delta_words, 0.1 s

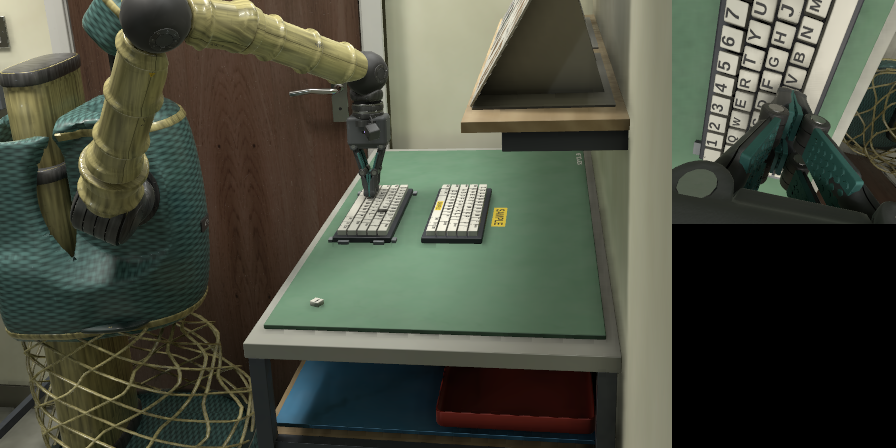R 33 550 1806, -2 100 -7, -98 0 21, 0. Base. Camera 600, -2 33 94, 100 7 0

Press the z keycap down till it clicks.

R right 1 down 11 tipaway 0 B500500500
